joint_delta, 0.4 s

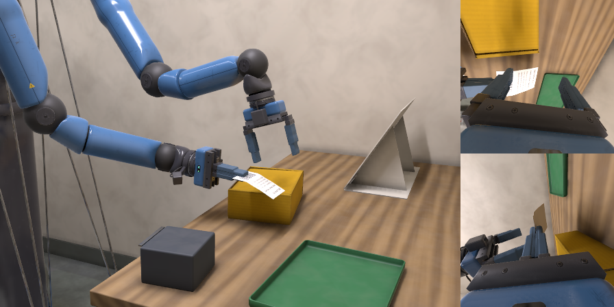R joints -42 11 62 -98 -50 18, 592 26 137, 99 -13 -8, -8 1 -100, 0. L joints -16 33 73 -3 -89 -82, 665 63 191, 29 -4 -95, 95 -12 30, 94. Torso joints 770. Base. Camera 943 -1039 454, -33 92 -23, 94 34 1

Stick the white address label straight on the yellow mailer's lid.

R494506491499494499499 L507496507505498494500 B491515522
